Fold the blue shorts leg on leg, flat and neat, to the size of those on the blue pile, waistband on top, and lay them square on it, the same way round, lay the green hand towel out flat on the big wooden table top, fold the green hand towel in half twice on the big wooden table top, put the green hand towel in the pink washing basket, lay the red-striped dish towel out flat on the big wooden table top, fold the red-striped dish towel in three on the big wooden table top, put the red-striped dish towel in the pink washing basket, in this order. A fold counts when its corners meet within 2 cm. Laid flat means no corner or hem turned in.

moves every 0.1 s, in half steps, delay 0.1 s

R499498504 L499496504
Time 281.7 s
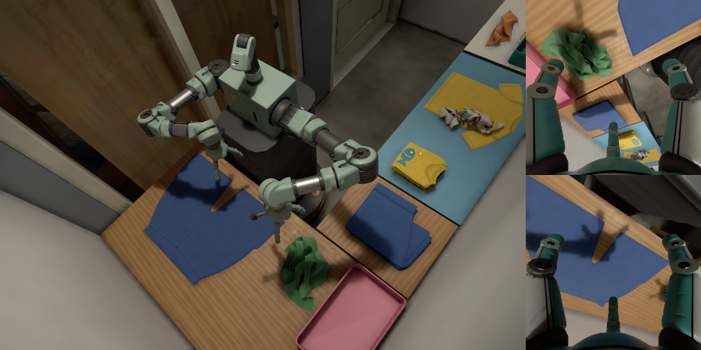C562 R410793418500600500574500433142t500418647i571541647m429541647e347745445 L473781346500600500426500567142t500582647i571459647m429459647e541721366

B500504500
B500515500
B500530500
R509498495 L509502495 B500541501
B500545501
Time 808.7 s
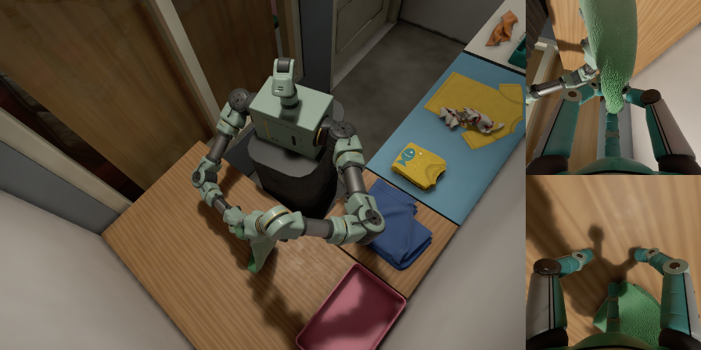C562 R427849356497599513597506478068t500458647i536521647m464521647e388798404 L446749329445581522506530405005t500510647i512492644m495494647e539736324

R497500504
R500504502
R500508502
R502508502
R501506504
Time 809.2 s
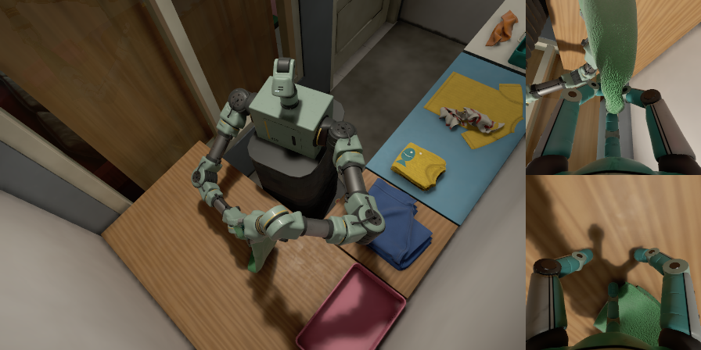C562 R427850356496599513597506478068t500458647i536521647m464521647e388799405 L446749329445581522506530405005t500510647i512492644m495494647e539736324

R499504504
hold
hold
R500498502
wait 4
Rm500500499
hold
hold
hold
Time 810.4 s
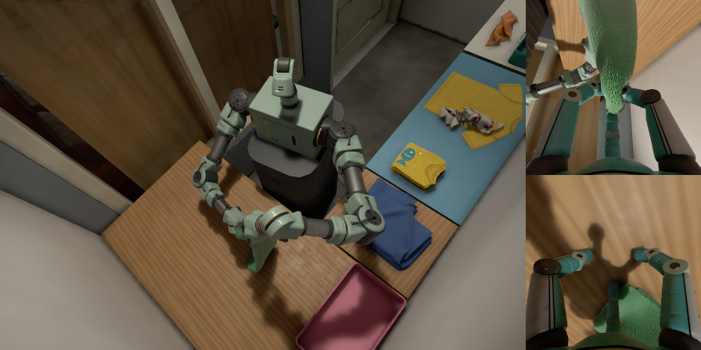C562 R427851356497599513597506478067t500458647i536521647m465520647e388800405 L446749329445581522506530405005t500510647i512492644m495494647e539736324

Rm500500501
R500498502
hold
hold
hold
Rm499500500
hold
hold
R499498504
hold
hold
Rm499500500
hold
hold
hold
hold
hold
hold
hold
hold
Rm499500501
hold
hold
hold
hold
hold
hold
hold
hold
hold
Rm498500500
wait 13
Rm499501500
hold
hold
hold
R502500502
R504500503
R506502503m498500500
R506502503
R508500501
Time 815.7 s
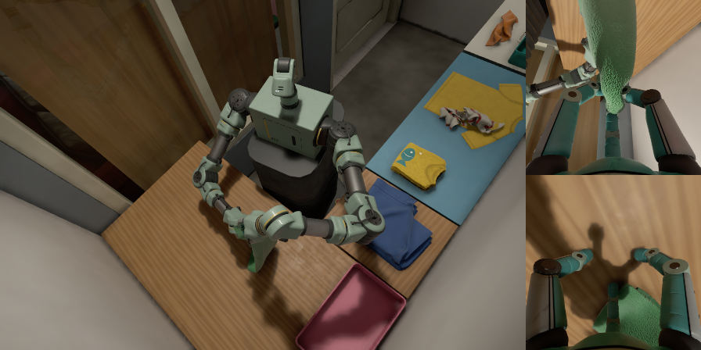C562 R427851356496599513597506478067t500458647i536521647m464519646e389800405 L446749329445581522506530405005t500510647i512492644m495495647e539736324

R510500502m498503501
R510500502
R510500502
R510500502m498505502
R510500502
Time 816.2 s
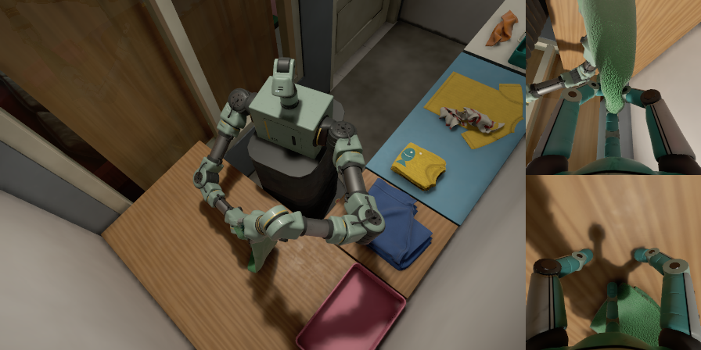C562 R429851355496599513597506478066t500458647i536521647m464518646e390800404 L446749329445581522506530405005t500510647i512492644m495495647e539736324

R510500504
R510500504m498506501
R510502502
R510502502m498506501
R510502502m497506501
